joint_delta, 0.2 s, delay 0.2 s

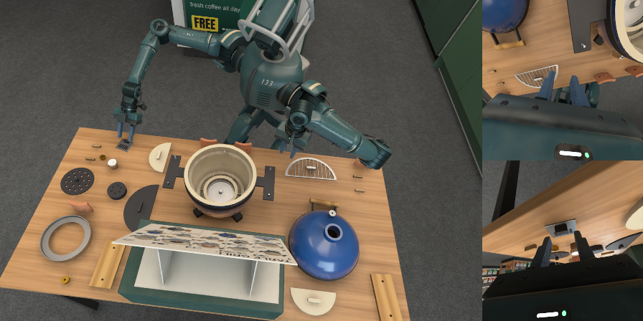R joints 104 57 -123 90 -86 33 7, 598 -307 798, 54 26 -80, -42 91 0, 44. L joints 133 80 -93 133 -56 112 -106, 258 303 1000, 1 0 -100, 25 -97 1, 30. Torso joints 260. Base. Camera 851 605 1879, -42 -37 -83, -72 70 5

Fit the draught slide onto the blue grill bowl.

R480495496493489479506500 B500500500
